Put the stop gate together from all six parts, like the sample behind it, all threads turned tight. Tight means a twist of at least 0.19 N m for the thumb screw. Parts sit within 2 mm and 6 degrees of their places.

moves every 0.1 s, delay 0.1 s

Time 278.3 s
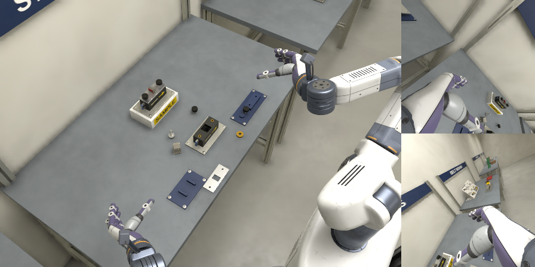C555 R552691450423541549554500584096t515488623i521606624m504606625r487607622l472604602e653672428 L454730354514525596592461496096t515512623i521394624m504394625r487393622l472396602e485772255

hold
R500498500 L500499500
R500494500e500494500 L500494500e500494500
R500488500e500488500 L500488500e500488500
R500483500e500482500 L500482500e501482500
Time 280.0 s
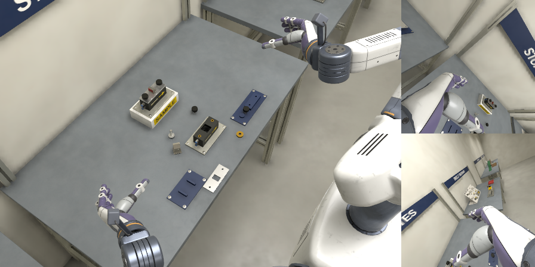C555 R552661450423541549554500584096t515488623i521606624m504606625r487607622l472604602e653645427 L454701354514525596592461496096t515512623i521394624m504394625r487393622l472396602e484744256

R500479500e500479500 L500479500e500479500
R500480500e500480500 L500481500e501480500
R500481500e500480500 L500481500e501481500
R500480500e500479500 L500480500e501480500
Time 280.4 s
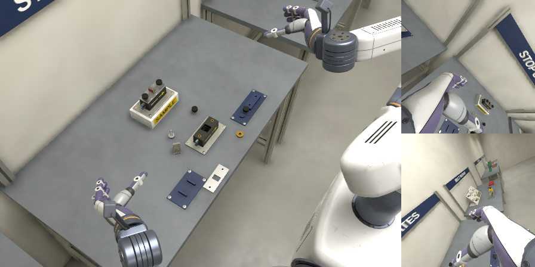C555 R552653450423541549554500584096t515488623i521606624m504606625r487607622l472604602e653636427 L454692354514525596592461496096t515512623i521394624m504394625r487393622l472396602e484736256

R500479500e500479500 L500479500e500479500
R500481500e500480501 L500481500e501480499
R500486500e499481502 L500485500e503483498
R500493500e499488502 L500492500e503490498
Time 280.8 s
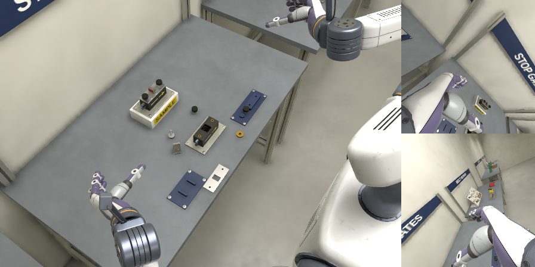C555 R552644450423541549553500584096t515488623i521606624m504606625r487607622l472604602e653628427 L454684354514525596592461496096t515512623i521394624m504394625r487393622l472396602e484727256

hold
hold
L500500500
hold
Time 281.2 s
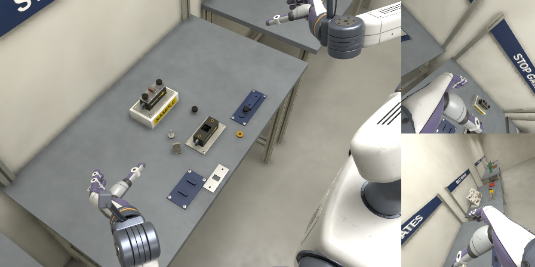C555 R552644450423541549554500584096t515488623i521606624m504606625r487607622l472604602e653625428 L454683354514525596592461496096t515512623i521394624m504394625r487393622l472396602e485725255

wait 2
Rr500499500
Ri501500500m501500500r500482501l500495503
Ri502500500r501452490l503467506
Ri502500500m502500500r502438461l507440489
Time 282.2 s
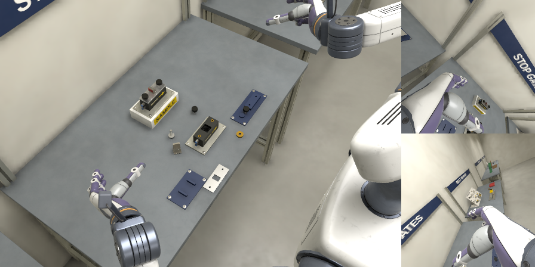C555 R552643450423541549554500584096t515488623i523606624m506606625r490540572l478538566e653625428 L454683354514525596592461496096t515512623i521394624m504394625r487393622l472396602e485725255

Rr500500495l501500496
R500500500499500500500
R498503500497499501500
R496507500494497503500
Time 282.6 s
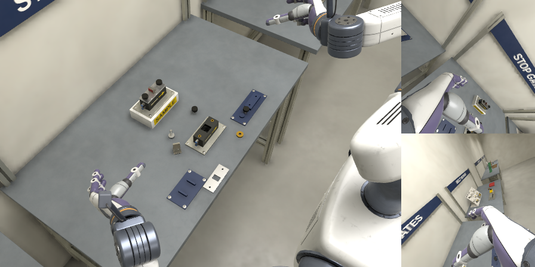C555 R552644450423541548553501585096t515488623i523606624m506606625r490540566l479539560e653625428 L454683354514525596592461496096t515512623i521394624m504394625r487393622l472396602e485725255

R494511500490496504500e504510506
R491514499486494505500e505511506
R488517497483493507500e505514508
R486518494479491510500e506521511
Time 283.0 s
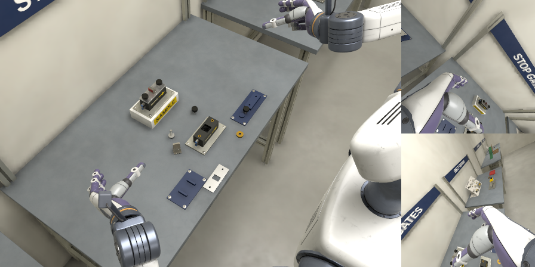C555 R548649449417543536547518586096t515488623i523606624m506606625r490540566l479539560e654628430 L454683354514525596592461496096t515512623i521394624m504394625r487393622l472396602e485725255

R483518491476490512500e506526514
R481516488473489514500e505529515
R478513485469488517500e504532515
R477506483466487520500e504537516
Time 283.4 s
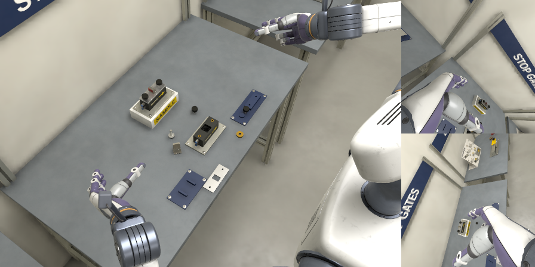C555 R540655444406534508527556578096t515488623i523606624m506606625r490540566l479539560e656638436 L454683354514525596592461496096t515512623i521394624m504394625r487393622l472396602e485725255

R476499481463487523500e502541517
R477490481461488526500e500543516
R478480484458489529500e497547516
R481471491455490531500e495550515
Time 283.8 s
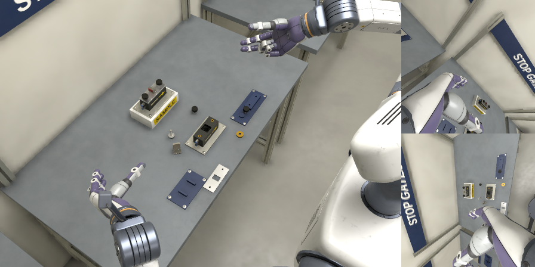C555 R530652435402496482490592538096t515488623i523606624m506606625r490540566l479539560e656653442 L454683354514525596592461496096t515512623i521394624m504394625r487393622l472396602e485725255

R486465502453491533500
R491460514450493534500e487556513
R495461529448495534500e482556510
R499467544446498534500e478555507
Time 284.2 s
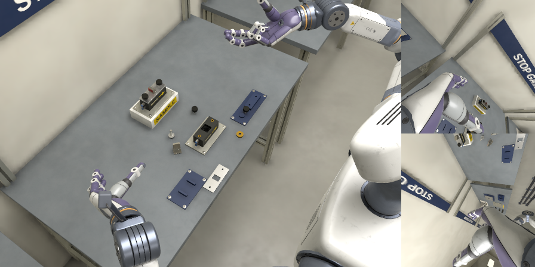C555 R525635438418442494446579471096t515488623i523606624m506606625r490540566l479539560e653674447 L454683354514525596592461496096t515512623i521394624m504394625r487393622l472396602e485725255

R500480558444500532500e475556504
R500496569442502530500
R497515574441503527500
R492538575439504523500e464551495
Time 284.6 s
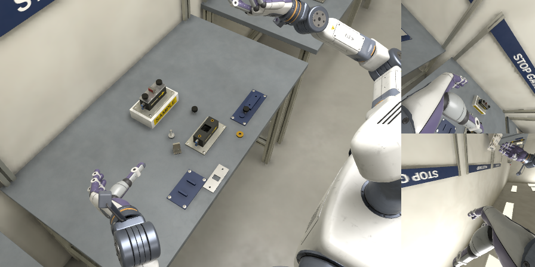C555 R527628465449430551425507434096t515488623i523606624m506606625r490540566l479539560e643696449 L454683354514525596592461496096t515512623i521394624m504394625r487393622l472396602e485725255

R483565574435504517500e462548492
R473591565432502511500e462543490
R465611549432501507500e463538487
R460621527434500503500e464533486
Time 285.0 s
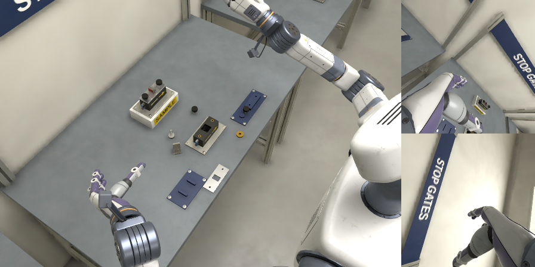C555 R519660495462493592428439466096t515488623i523606624m506606625r490540566l479539560e628715447 L454683354514525596592461496096t515512623i521394624m504394625r487393622l472396602e485725255

R458624502437499499500e464529485
R457623479439498495500e464527483
R457614461444498491500
R457598453453497487500
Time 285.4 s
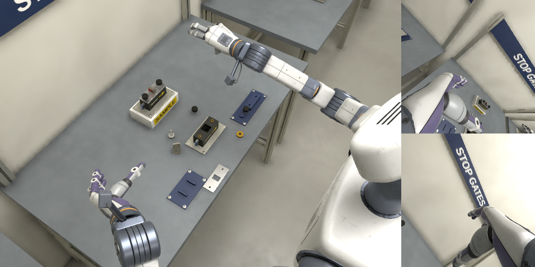C555 R501714493463569562426437525096t515488623i523606624m506606625r490540566l479539560e613728440 L454683354514525596592461496096t515512623i521394624m504394625r487393622l472396602e485725255

R459574458466496485500
R462551466477494486500
R467536471484494487500
R471529471488493488500
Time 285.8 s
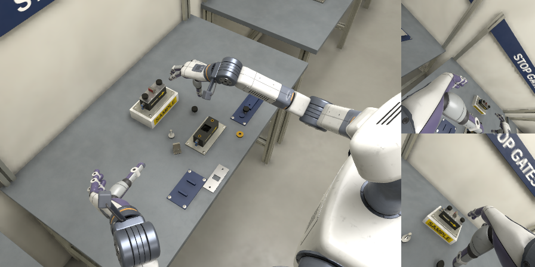C555 R485744475477595522414470542096t515488623i523606624m506606625r490540566l479539560e595732435 L454683354514525596592461496096t515512623i521394624m504394625r487393622l472396602e485725255

R475523472490493489500
R479518474491494490500
R483514476493494491500
R486510479494495493500
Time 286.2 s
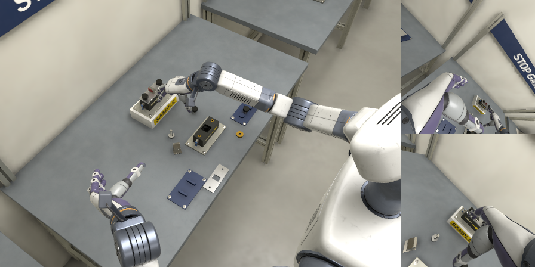C555 R476754462492599506407490537096t515488623i523606624m506606625r490540566l479539560e581729432 L454683354514525596592461496096t515512623i521394624m504394625r487393622l472396602e485725255

R490507483496496495500
R493505488497497496500e490494499
R496503492498498497500
R498501497
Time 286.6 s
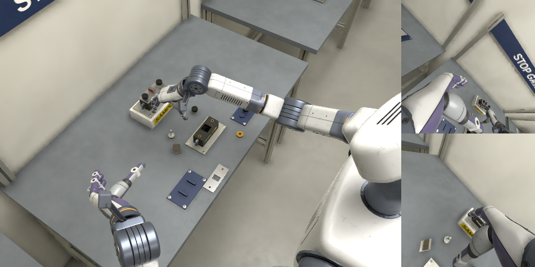C555 R472757456499600501405499531096t515488623i523606624m506606625r490540566l479539560e574727430 L454683354514525596592461496096t515512623i521394624m504394625r487393622l472396602e485725255

hold
hold
R500504500500501500500t500505501i500492501m500494500
R500508500500504500500t500512501i500485501m500488500
R500514500500507500500t500513501i501486501m500488500
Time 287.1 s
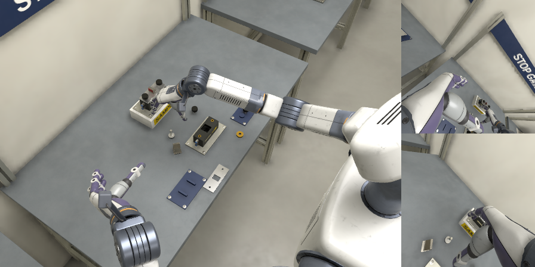C555 R472758455500600500405500532096t515489623i523603625m506605625r490540566l479539560e574726430 L454683354514525596592461496096t515512623i521394624m504394625r487393622l472396602e485725255

R500519500500510500500t500513500i501489500m500488500
R500522499500511500500t500512500i500489500m500488500
R499522499500511500500t500513500i500489500m500488500
R500522500500510500500t500513500i500489500m500488500
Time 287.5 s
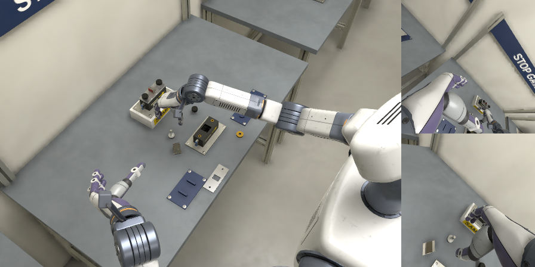C555 R472765455500600500410500544066t515506624i524586626m506589625r490540566l479539560e574729427 L454683354514525596592461496096t515512623i521394624m504394625r487393622l472396602e485725255

R500520500500507500500t500511500i500488500m500488500
R500516500500505500500t500510500i500488500m500488500
R500511500t500509500i500494500m500489500
R500506500t500504500i500496500m500495500
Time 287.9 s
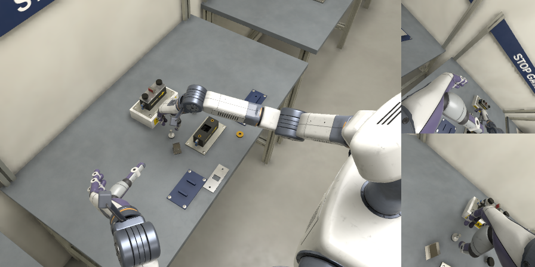C555 R471773455500600500415500553037t515520624i524571626m506573625r490540566l479539560e573732424 L454683354514525596592461496096t515512623i521394624m504394625r487393622l472396602e485725255

R500502500500501500500t500503500m500497500
Ri500497499m500498499
Rt501510497i499494498m500494498r500501498l500500498
Rt500504499i500498499m500498499r500501500l500500499
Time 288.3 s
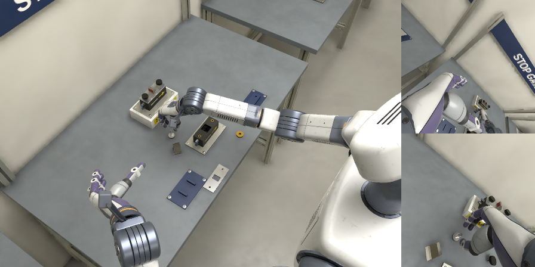C555 R472775455500600500416500555026t515525625i524566625m506567625r490540566l479539560e573732424 L454683354514525596592461496096t515512623i521394624m504394625r487393622l472396602e485725255

Rt500508498i499497499m500497499r500500498l500500498
Rt499496501i500503501m500503501r500500501l500500501
hold
hold
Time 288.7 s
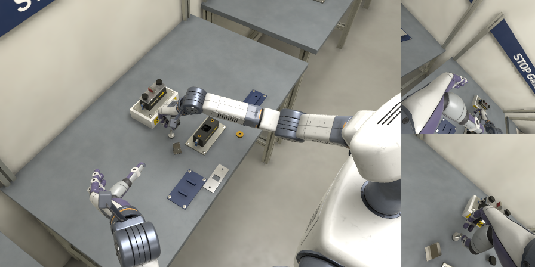C555 R472774455500600500416500555016t515532623i523563624m506564624r490540565l478539558e573732424 L454683354514525596592461496096t515512623i521394624m504394625r487393622l472396602e485725255

R500504500t500498501l501500500
R500509500
R500515500
R499517500
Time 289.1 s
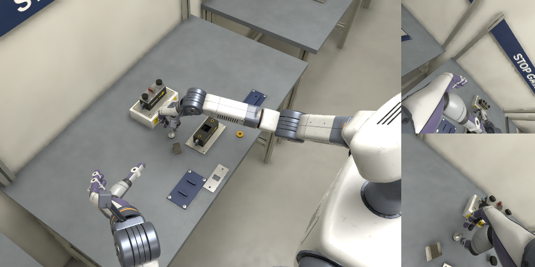C555 R471776455500600500416500555024t515527624i523566625m506566625r490540566l479539559e573733423 L454683354514525596592461496096t515512623i521394624m504394625r487393622l472396602e485725255

R499514500
R500509500
hold
hold
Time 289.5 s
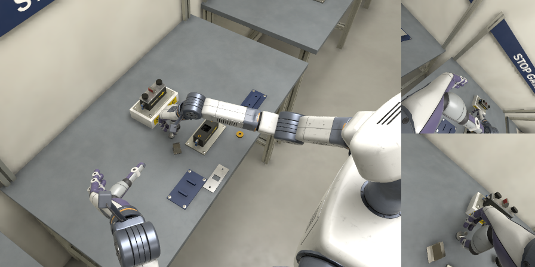C555 R471782455500600500416500555024t515527624i523566625m506566625r490540566l479539559e572733422 L454683354514525596592461496096t515512623i521394624m504394625r487393622l472396602e485725255

hold
Rt500506500i500496500m500496500
hold
Ri500496500m500496500
Rt500505500i500496500m500496500
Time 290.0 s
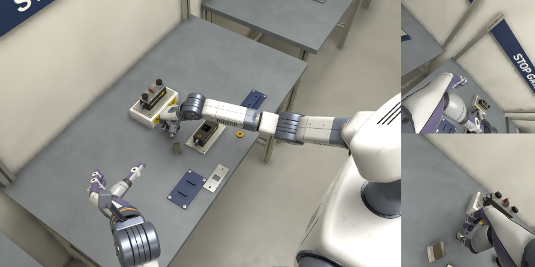C555 R471782455500600500416500555017t515531624i523563625m506563625r490540566l479539559e572734422 L454683354514525596592461496096t515512623i521394624m504394625r487393622l472396602e485725255

Rt500504500i500496500m500496500
Rt500505500i500495500m500496500
Rt500505500i500495500m500496500
Rt500505500i500495500m500496500
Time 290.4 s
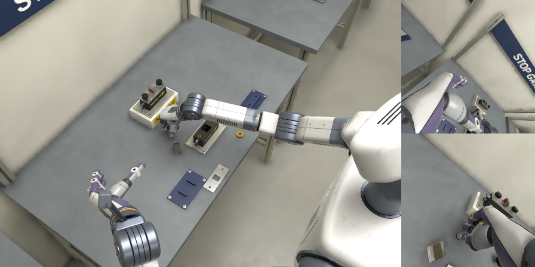C555 R471782455500600500416500555007t515536625i523558625m506559625r490540566l479539559e572734422 L454683354514525596592461496096t515512623i521394624m504394625r487393622l472396602e485725255

Rt500500499i500495500m500495500
Rt500503499i500499500m500499500
Rt501508497i499498498m500499498r500500499l500500499
Rt501513496i499497498m500498498r500500497l500500497
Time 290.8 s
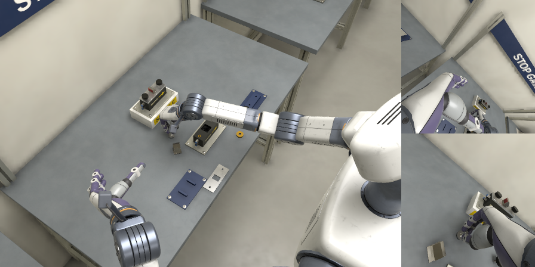C555 R471782455500600500416500555003t515537625i524554626m506555626r490540566l479539559e572734422 L454683354514525596592461496096t515512623i521394624m504394625r487393622l472396602e485725255

R500498500t501513496i499495498m500496498l501500497
R500494500m500495498r500500497
R503486500501502500500t501509497m500494497r500500497l501501497
R507476500501506500500t501509497
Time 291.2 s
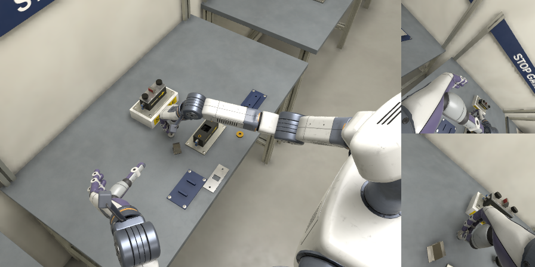C555 R471781455500600500416500555000t515541624i524555625m506557625r490540563l479539557e572734422 L454683354514525596592461496096t515512623i521394624m504394625r487393622l472396602e485725255

R517471501500511500500r500500497l500500498
R531472501499516500500r500501497l500500498
R543478501500519500500
R550484502500520500500e534512505
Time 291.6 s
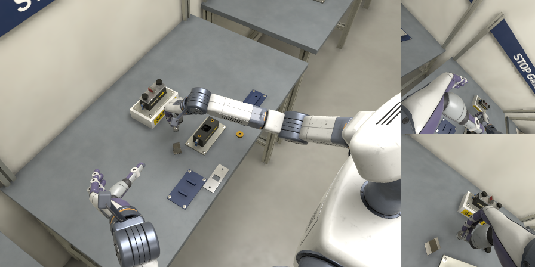C555 R478770455500600500425500566000t515540624i524555625m506557625r490540559l479540554e578735424 L454683354514525596592461496096t515512623i521394624m504394625r487393622l472396602e485725255

R551490502500520499500r500501498l500501499
R548496502499519499500
R537502501499515499500
R523507501500510499500r500501499l500501499
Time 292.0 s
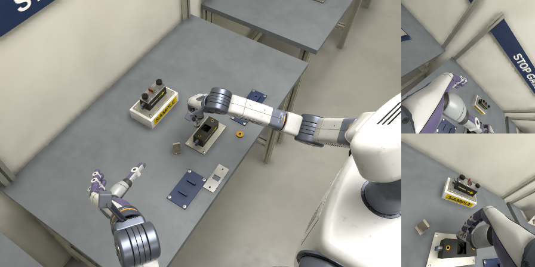C555 R499765456499600500447499585000t515540624i524555625m506557625r490542557l478541552e592741424 L454683354514525596592461496096t515512623i521394624m504394625r487393622l472396602e485725255

R511508500500505499500
hold
hold
hold
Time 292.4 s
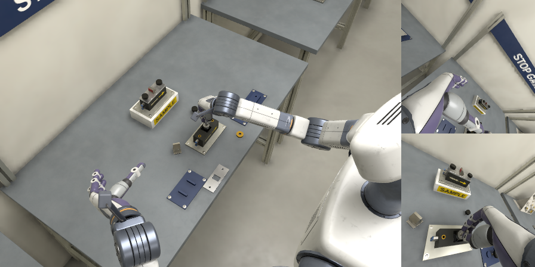C555 R505768456500600500455500589000t515540624i524555625m506557625r490543556l478542551e596743423 L454683354514525596592461496096t515512623i521394624m504394625r487393622l472396602e485725255

R500500500
hold
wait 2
R501502497504500502500
R502504495507500505500
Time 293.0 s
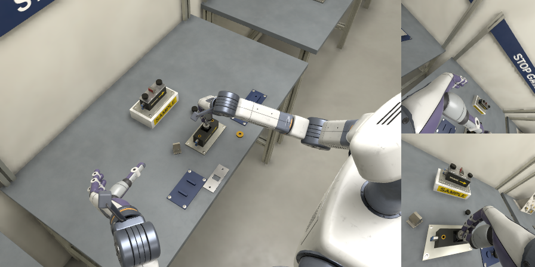C555 R505768456500600501455499589000t515540624i524555625m506557625r490543556l478542551e596743423 L454683354514525596592461496096t515512623i521394624m504394625r487393622l472396602e485725255

R502508496
R501510498
R500512500
R499512500
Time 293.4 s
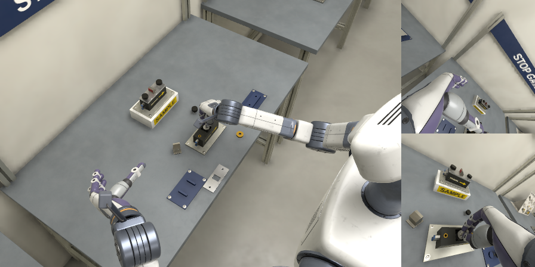C555 R506771455495600506455493589000t515540624i524555625m506557625r490543556l478542551e600745421 L454683354514525596592461496096t515512623i521394624m504394625r487393622l472396602e485725255

R499510500
R500508500t501510496m499495498
R501508500t501506498m500499500
R500506500t501506498m500498500
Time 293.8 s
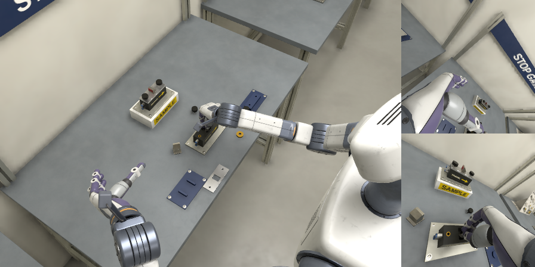C555 R505775455496600506455493589000t515545623i523553625m506553623r490543556l478542551e600746420 L454683354514525596592461496096t515512623i521394624m504394625r487393622l472396602e485725255

R500504500t501506498
R500502500
Rt501507498i499496499
R500501500
Rt500503499i499497499m500499500r499501499l500501499
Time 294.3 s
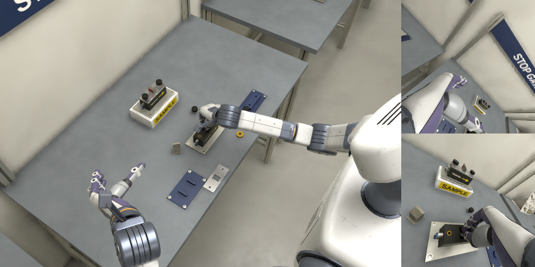C555 R505776455495600506455493589000t515545623i523553625m506553624r490543556l478542551e601746419 L454683354514525596592461496096t515512623i521394624m504394625r487393622l472396602e485725255

Rt501500500i500498499m500500501r499500500l501500500
Rt500501500r500499502l501499502
Rt500499500i500500499m500501500
Rt500494500i500505500m500506500r500499504l501499503
Rt500487501i501511501m500511501r500499507l501499506
Rt500485501i500512501m500512501r500499506l500499505
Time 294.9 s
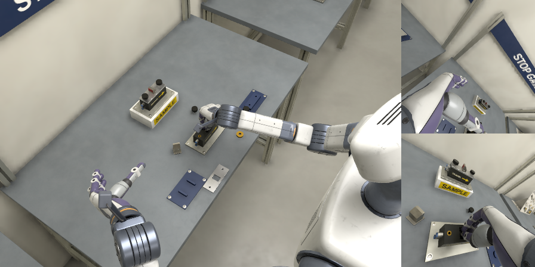C555 R505777455495600506455493589000t515542624i524554624m506554624r490542558l479541553e601746419 L454683354514525596592461496096t515512623i521394624m504394625r487393622l472396602e485725255

Rm500512501r500499505
Rt499491500i500508500m501510501r500500502l500500502
Rt500494500m501508501r500500502
Rt500495500i500507501r500500501
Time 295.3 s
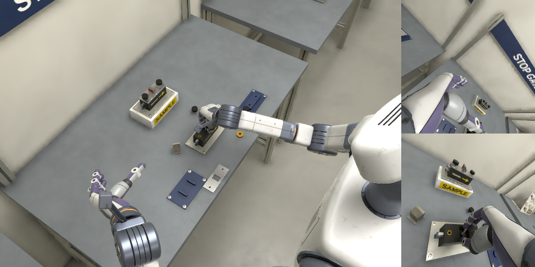C555 R506776455495600506455493589020t515529624i524563625m506565624r490540565l479540558e601746419 L454683354514525596592461496096t515512623i521394624m504394625r487393622l472396602e485725255

R499498501t500499501m501506502l500499501
R499493501t500501500i500506502
R499488502t500502500m501503502
R500486501t500502500m501500501
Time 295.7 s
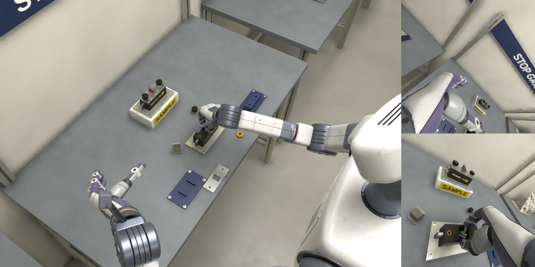C555 R506775455495600506455493589029t515525625i524569626m506571626r490540566l478539560e601746420 L454683354514525596592461496096t515512623i521394624m504394625r487393622l472396602e485725255

R500488500i500498500m500497500
Ri500496499m499496499
R500498500m499496499
hold
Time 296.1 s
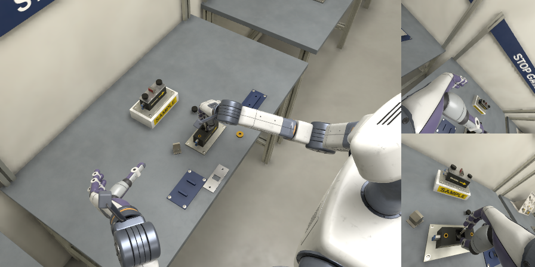C555 R505771455495600506455493589026t515527625i524568626m507569626r490540566l478539560e600745421 L454683354514525596592461496096t515512623i521394624m504394625r487393622l472396602e485725255

hold
hold
Rt500496501i500506502m500496497
Rt499484502i497518503m499484486
